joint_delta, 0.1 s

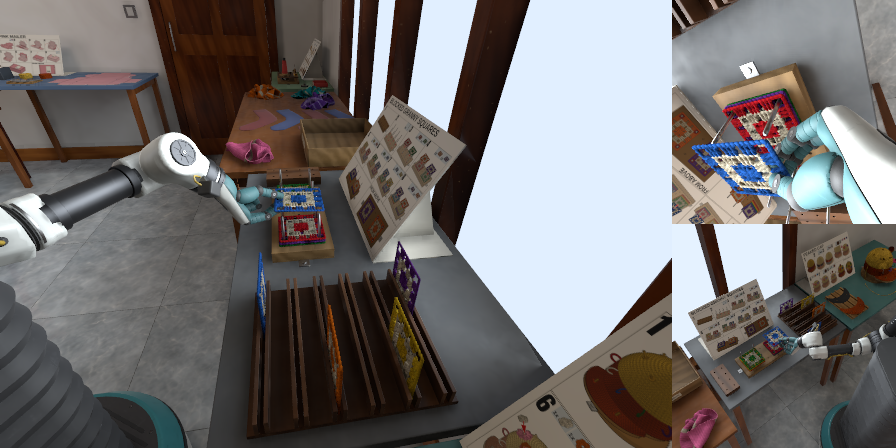R joints 2 5 88 -23 -53 -140, 502 -376 110, 85 -51 -13, -12 6 -99, 1, tips 15 38 124, 23 54 125, 6 54 125, -10 43 56, -22 42 51. Torso joints 444. Base. Camera -1 -700 445, 78 29 -56, 37 -93 3

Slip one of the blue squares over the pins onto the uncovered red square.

R498501485493522506499t500512496i499494497m500494496r500500500l501499501 B500500500
